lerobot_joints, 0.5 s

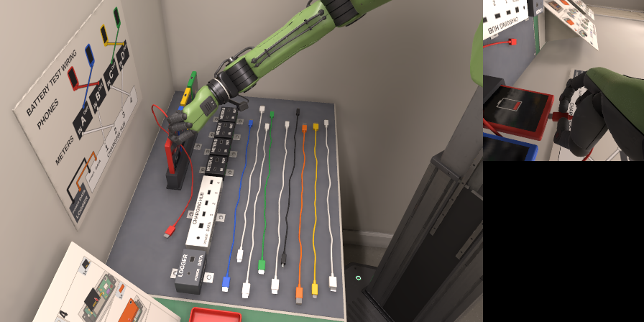R joints -21 49 76 18 -20, 447 -514 176, 72 -52 -46, 62 78 10, 2, tips 17 34 107, 24 56 108, 6 46 62, -10 44 55. Torso joints 920. Base. Camera 674 190 824, -36 -58 -73, -85 53 0
{"j1.pos": -20.8, "j2.pos": 49.2, "j3.pos": 75.9, "j4.pos": 18.5, "j5.pos": -20.0, "grip.pos": 2, "thumb_x.pos": 17.1, "thumb_y.pos": 34.1, "thumb_z.pos": 106.6, "index_x.pos": 23.7, "index_y.pos": 56.1, "index_z.pos": 108.1, "middle_x.pos": 6.3, "middle_y.pos": 45.5, "middle_z.pos": 62.1, "ring_x.pos": -10.2, "ring_y.pos": 43.7, "ring_z.pos": 55.3, "t1.pos": 920.0, "forward.pos": 0.0, "left.pos": 0.0, "turn_left.pos": 0.0}

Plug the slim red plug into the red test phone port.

{"j1.pos": -19.8, "j2.pos": 48.0, "j3.pos": 74.7, "j4.pos": 18.8, "j5.pos": -21.2, "grip.pos": 0, "thumb_x.pos": 18.9, "thumb_y.pos": 43.8, "thumb_z.pos": 101.7, "index_x.pos": 20.4, "index_y.pos": 45.9, "index_z.pos": 102.0, "middle_x.pos": 6.4, "middle_y.pos": 45.6, "middle_z.pos": 62.1, "ring_x.pos": -10.2, "ring_y.pos": 43.8, "ring_z.pos": 55.3, "t1.pos": 919.9, "forward.pos": 0.0, "left.pos": 0.0, "turn_left.pos": 0.0}
